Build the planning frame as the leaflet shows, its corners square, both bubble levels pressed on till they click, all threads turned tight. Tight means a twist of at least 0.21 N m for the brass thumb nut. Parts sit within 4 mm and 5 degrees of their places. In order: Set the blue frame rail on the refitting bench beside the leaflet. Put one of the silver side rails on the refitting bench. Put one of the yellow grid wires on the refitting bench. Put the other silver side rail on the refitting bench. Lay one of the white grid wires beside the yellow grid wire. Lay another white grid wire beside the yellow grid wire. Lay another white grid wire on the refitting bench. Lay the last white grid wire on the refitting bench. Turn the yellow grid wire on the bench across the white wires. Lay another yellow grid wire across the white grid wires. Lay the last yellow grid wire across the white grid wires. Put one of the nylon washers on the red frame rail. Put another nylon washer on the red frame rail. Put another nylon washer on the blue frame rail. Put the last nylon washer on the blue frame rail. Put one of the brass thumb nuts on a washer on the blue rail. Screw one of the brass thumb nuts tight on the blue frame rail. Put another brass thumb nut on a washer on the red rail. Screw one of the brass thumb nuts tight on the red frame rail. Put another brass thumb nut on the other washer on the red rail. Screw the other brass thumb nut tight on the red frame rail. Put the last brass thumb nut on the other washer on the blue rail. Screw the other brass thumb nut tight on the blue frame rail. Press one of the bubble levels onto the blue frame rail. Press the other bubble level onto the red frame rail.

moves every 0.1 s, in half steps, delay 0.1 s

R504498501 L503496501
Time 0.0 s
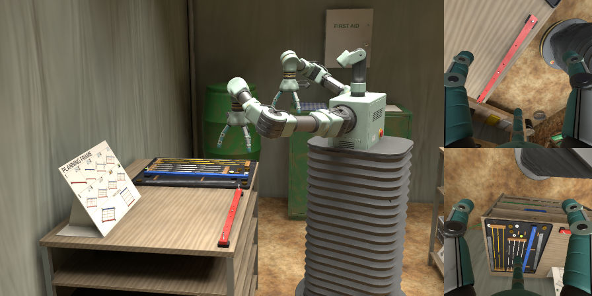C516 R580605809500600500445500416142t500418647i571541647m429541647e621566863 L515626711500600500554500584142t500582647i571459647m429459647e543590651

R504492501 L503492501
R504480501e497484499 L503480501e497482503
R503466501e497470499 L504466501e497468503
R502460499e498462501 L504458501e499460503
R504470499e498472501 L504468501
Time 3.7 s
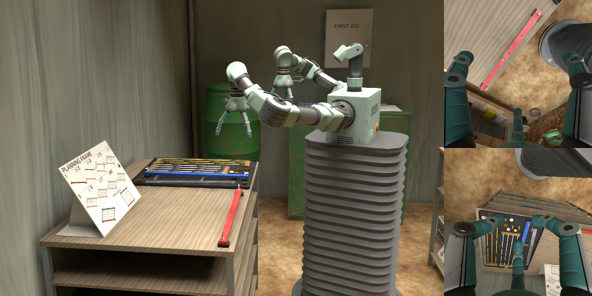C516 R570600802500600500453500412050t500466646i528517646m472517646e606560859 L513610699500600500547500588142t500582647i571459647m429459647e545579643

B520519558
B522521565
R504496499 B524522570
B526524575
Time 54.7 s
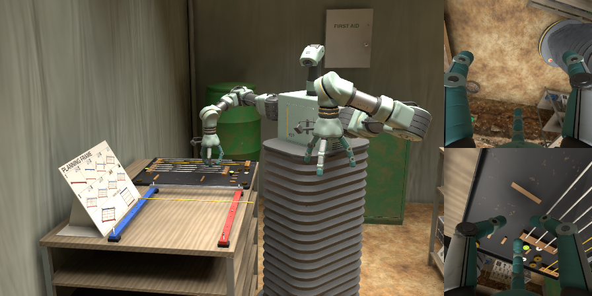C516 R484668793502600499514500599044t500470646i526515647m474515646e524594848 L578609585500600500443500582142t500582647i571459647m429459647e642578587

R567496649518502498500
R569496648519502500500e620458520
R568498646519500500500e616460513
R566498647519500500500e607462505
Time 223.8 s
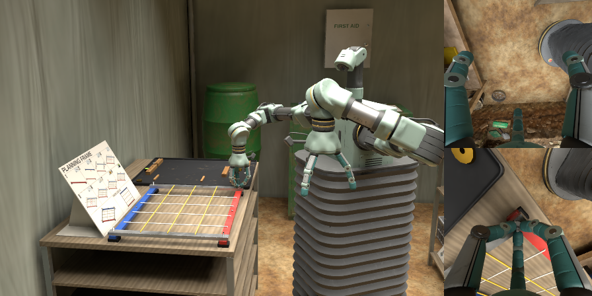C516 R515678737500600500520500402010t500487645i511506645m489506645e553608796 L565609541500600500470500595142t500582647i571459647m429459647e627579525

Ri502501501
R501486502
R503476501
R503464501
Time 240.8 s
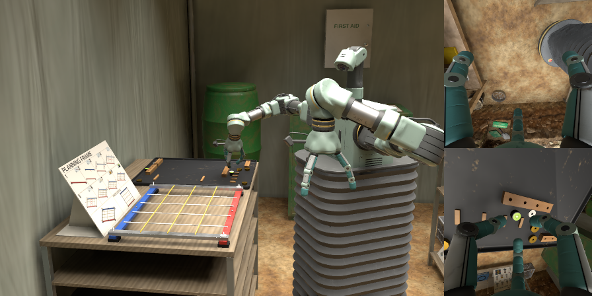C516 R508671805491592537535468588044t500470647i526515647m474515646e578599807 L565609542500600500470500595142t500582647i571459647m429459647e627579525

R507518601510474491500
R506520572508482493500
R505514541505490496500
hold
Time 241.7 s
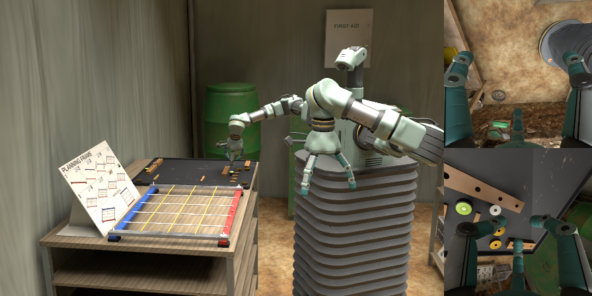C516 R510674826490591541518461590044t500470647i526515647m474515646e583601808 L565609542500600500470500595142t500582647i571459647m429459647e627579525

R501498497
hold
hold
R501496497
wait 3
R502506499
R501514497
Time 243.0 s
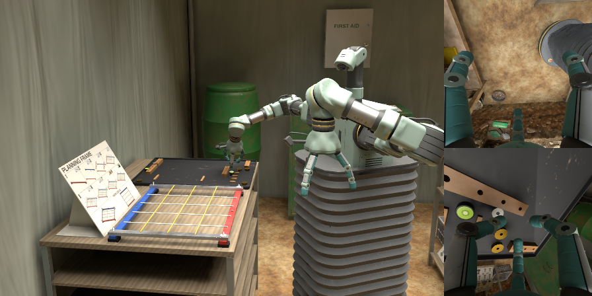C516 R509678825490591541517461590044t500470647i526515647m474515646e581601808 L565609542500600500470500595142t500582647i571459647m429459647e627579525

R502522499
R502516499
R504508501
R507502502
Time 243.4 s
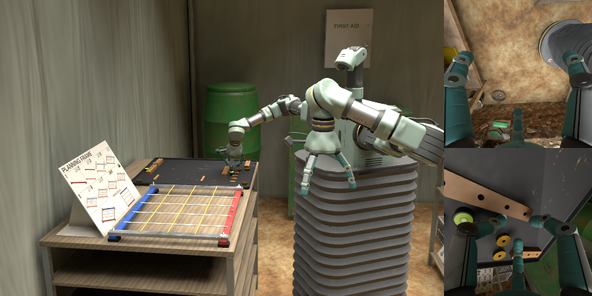C516 R509682825490591541518461590044t500470647i526515647m474515646e579601807 L565609542500600500470500595142t500582647i571459647m429459647e627579525

R510500505t500499500
R513500508
R514498512
R515498514
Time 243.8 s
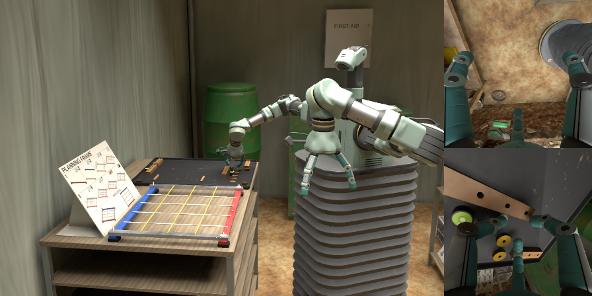C516 R510683826490591541518461590043t500471646i526515647m474515646e580601807 L565609541500600500470500595142t500582647i571459647m429459647e627579525

R513498515t500498501
R511498515
R509498516t500498501
R508500518e506510500
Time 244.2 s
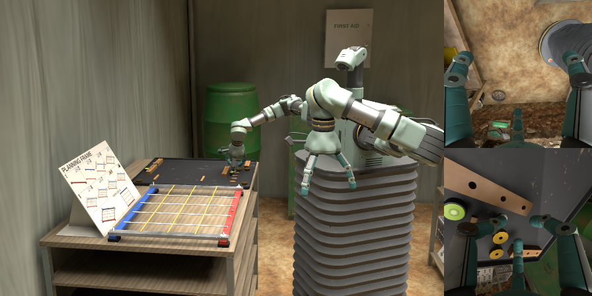C516 R512683828490591541518461590043t500471646i526515647m474515646e582601808 L565609542500600500470500595142t500582647i571459647m429459647e627579525

R506500519t500497500e504506501
R506500519e506508500
R506500519e504500501
R506498519t500498501
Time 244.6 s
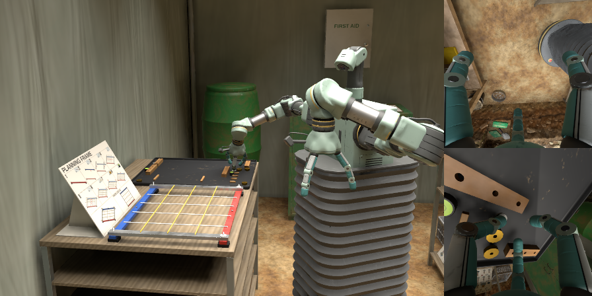C516 R513683831490591541517461590044t500470646i526515647m474515646e584602808 L565609541500600500470500595142t500582647i571459647m429459647e627579525

R506498519
R506498519
R504500520
R504500520t500498501
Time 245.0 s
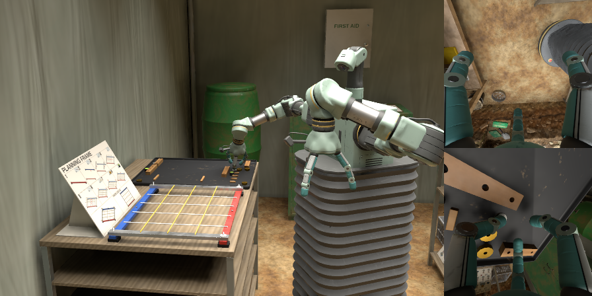C516 R514683834490591541518461590044t500470646i526515647m474515646e584602808 L565609541500600500470500595142t500582647i571459647m429459647e627579525

R504500520
R504500520
R504500520
R504500520
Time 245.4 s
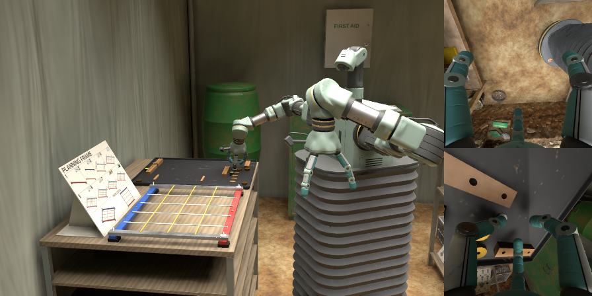C516 R514683837490591541518461590044t500470646i526515647m474515646e585602808 L565609541500600500470500595142t500582647i571459647m429459647e627579525

R504500518
R504500518
R503500516
R504498513
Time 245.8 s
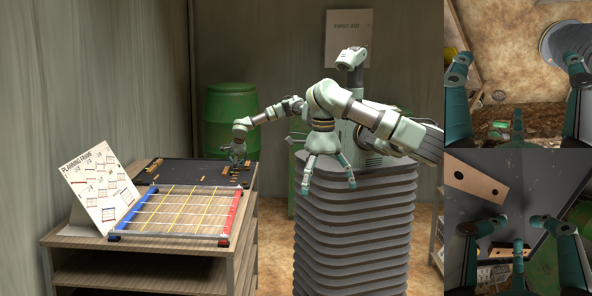C516 R515683840490591541518461590043t500470646i526515647m474515646e585602808 L565609541500600500470500595142t500582647i571459647m429459647e627579525

R502486508
R502474506t500497501
R501462502
R502456499t500501500
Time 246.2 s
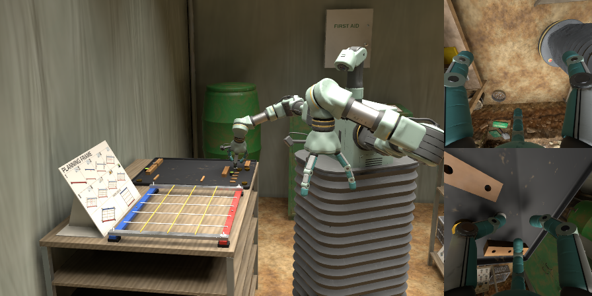C516 R515682841490591541518461590045t500468647i526515647m474515646e585601808 L565609542500600500470500595142t500582647i571459647m429459647e627579525

R502454499t500502499
R504456499e509502501
R502468499
hold
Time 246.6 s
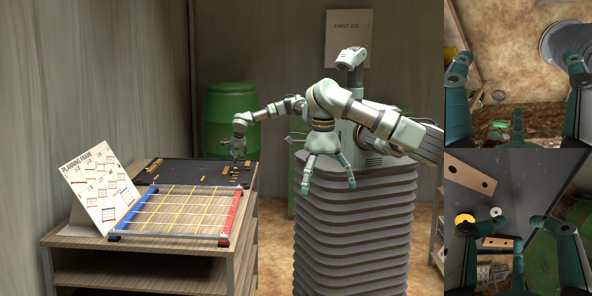C516 R515674841490591541518461590044t500470647i526515647m474515646e588601809 L565609542500600500470500595142t500582647i571459647m429459647e627579525

hold
hold
R501494491480500496500t500504500i496498500m503498500
R498494482459500490500t500505500i495497500m504498500
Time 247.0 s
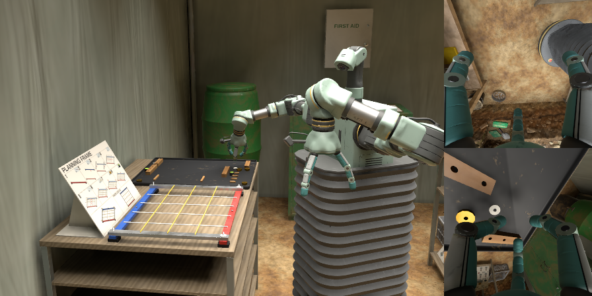C516 R515673841491591540517462591042t500471646i525514647m475515646e588601809 L565609542500600500470500595142t500582647i571459647m429459647e627579525

R496498474443498485500m504498500
R495508472438498484500t500505500i496498500m504498500
R495518477448498489500t500502500i497498499m502498499
R496524482462500493500t500505498i493496497m507496497
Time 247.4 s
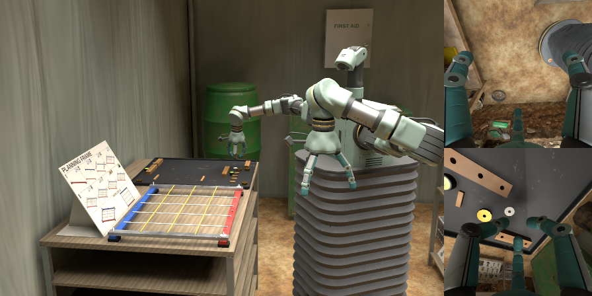C516 R514674837498599513515488598032t500476646i521512647m479512646e582600808 L565609542500600500470500595142t500582647i571459647m429459647e627579525

R499518490480500496500t500501500i498499500m501499500
Rt500503499i496498499m504498499
R503502497t500499501i502501501m499501501
Rt500501500i498499500m502499500
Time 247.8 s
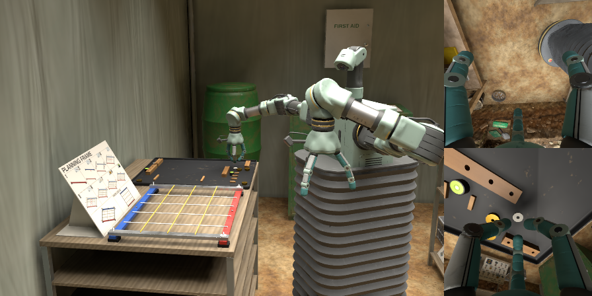C516 R514677835500600500515500599024t500479646i516509646m483510645e576600806 L565609542500600500470500595142t500582647i571459647m429459647e627579525

Rt500499501i503502501m498501501
hold
R502502499
R502514499
R502526499
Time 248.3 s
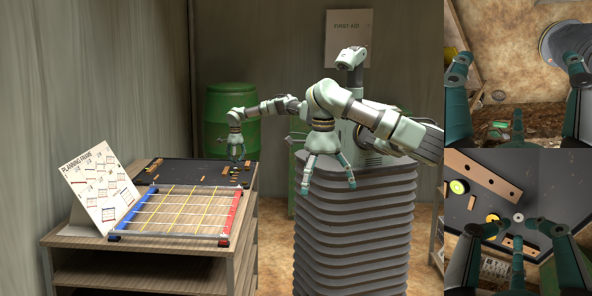C516 R514678835500600500515500599028t500478647i519511646m481511646e575600806 L565609542500600500470500595142t500582647i571459647m429459647e627579525

R502536499
R502538499
R500532500
R500522500
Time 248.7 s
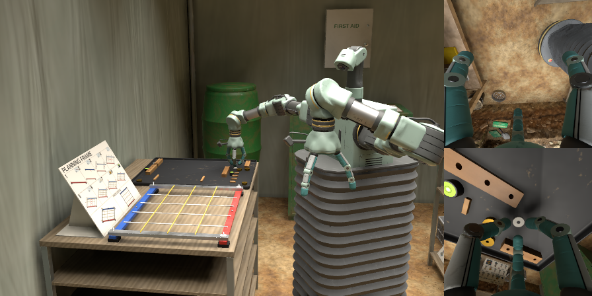C516 R514683835500600500515500599028t500478647i519511646m481511646e573600806 L565609542500600500470500595142t500582647i571459647m429459647e627579525

hold
hold
hold
Rt500505500i496498500m503498500
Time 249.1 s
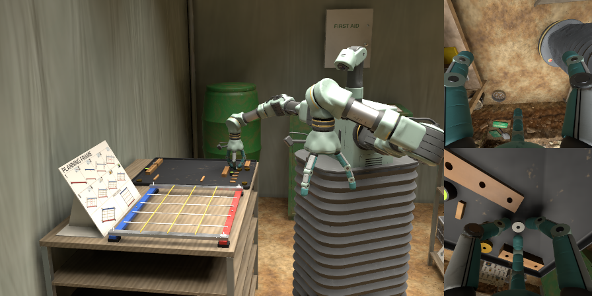C516 R514686835500600500515500599028t500478646i519511646m481511646e571600805 L565609542500600500470500595142t500582647i571459647m429459647e627579525

hold
Rt500505500i496497500m503498500
Rt500505500i496497500m504498500
Rt500505500i496497500
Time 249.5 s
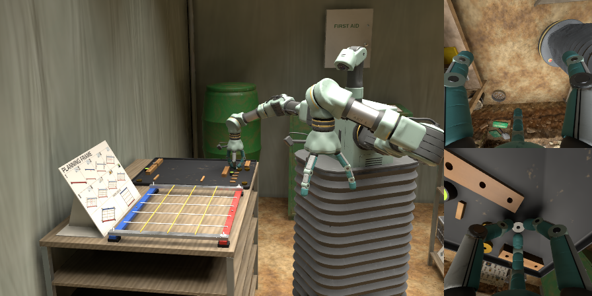C516 R513686835500600500515500599019t500484647i515509646m484509646e571600805 L565609542500600500470500595142t500582647i571459647m429459647e627579525

Rt500505500i496498500m504498500
Rt500505500i496498500m504498500
Rt500499500i500501500m501499500
Rt500504498i495497498m504497498
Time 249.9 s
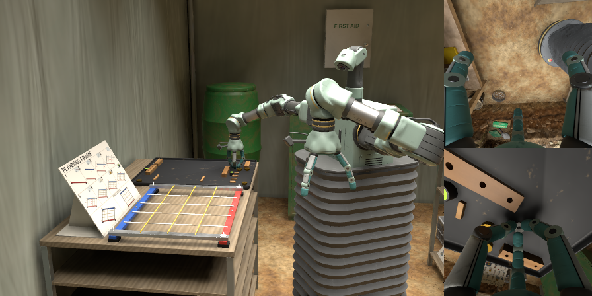C516 R514686835500600500515500599010t500489647i512507647m488507647e572600805 L565609542500600500470500595142t500582647i571459647m429459647e627579525

Rt500507497i491495496m508495496
R502496499t500509496i489494494m510495495
R502490499i489494494m511495495
R502474499
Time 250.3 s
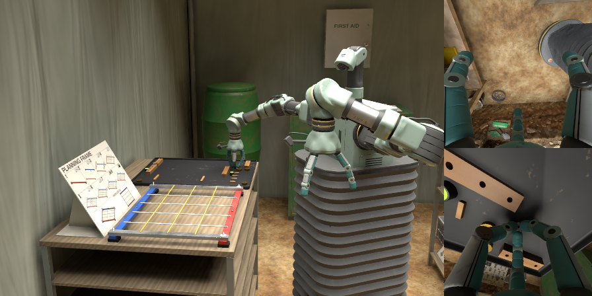C516 R514686835500600500515500599007t500491646i511506646m488506646e572600805 L565609542500600500470500595142t500582647i571459647m429459647e627579525

R502454499m511495494
R504434499
R504422499
R504418499
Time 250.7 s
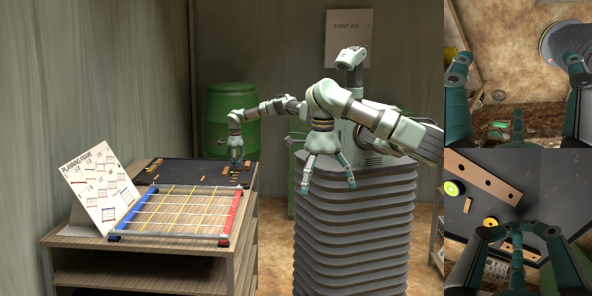C516 R514679835500600500515500599007t500491646i511506646m488506646e574600806 L565609542500600500470500595142t500582647i571459647m429459647e627579525

R502424499
R502442499
R502464499
hold
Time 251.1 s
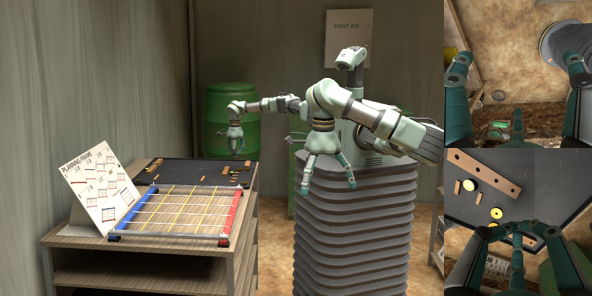C516 R514667835500600500515500599007t500491646i511506646m488506646e578598807 L565609542500600500470500595142t500582647i571459647m429459647e627579525

hold
hold
hold
B501498504
B504492515
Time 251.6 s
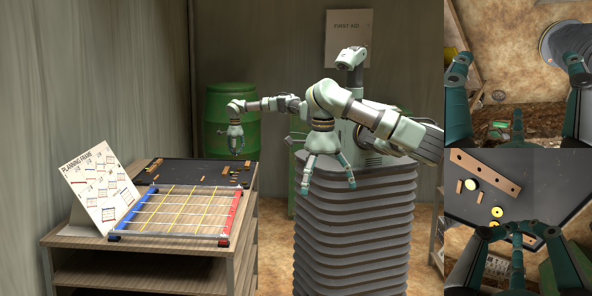C516 R514667835500600500515500599007t500491646i511506646m488506646e578598807 L565609542500600500470500595142t500582647i571459647m429459647e627579525

B508482531
B512473547
B516466559
B519461569
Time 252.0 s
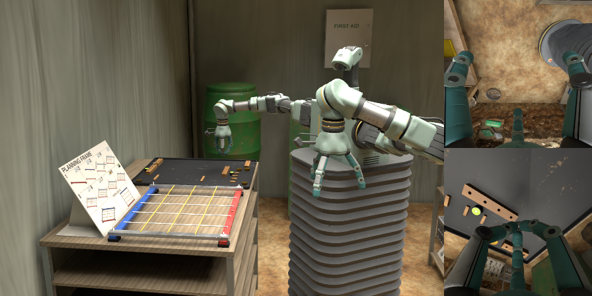C516 R493666829500600500505500600007t500491646i511506646m488506646e563598808 L573610542500600500461500592142t500582647i571459647m429459647e633579530

B521458574
B521458575
B520460571
B518464564
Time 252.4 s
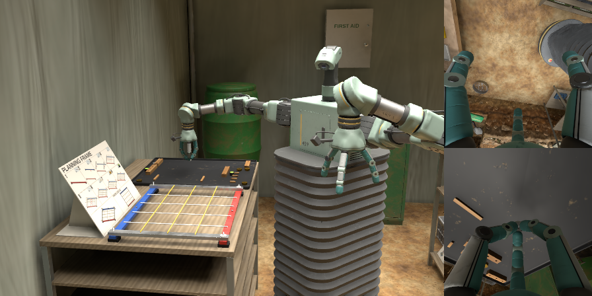C516 R448667812500600500485500599007t500491646i511506646m488506646e523598805 L585609548500600500443500582142t500582647i571459647m429459647e648579548

B515470553
B510479538
B505488521
hold
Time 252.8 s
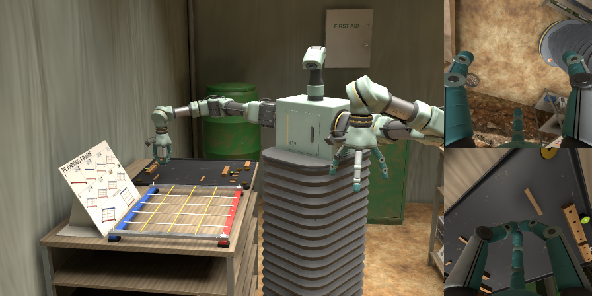C516 R421668795501600500471500596007t500491646i511506646m488506646e492598797 L593609552500600500432500573142t500582647i571459647m429459647e658579564

hold
hold
hold
hold
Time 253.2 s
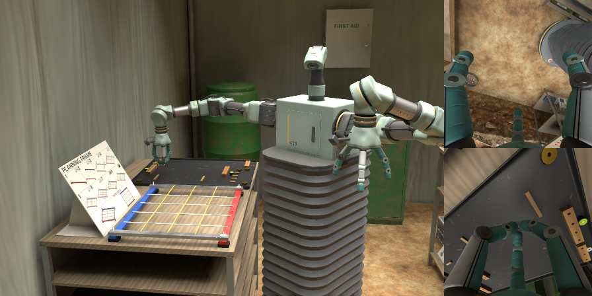C516 R422666795500600500471500596007t500491646i511506646m488506646e492598797 L595609552500600500432500573142t500582647i571459647m429459647e658579564

hold
hold
hold
hold
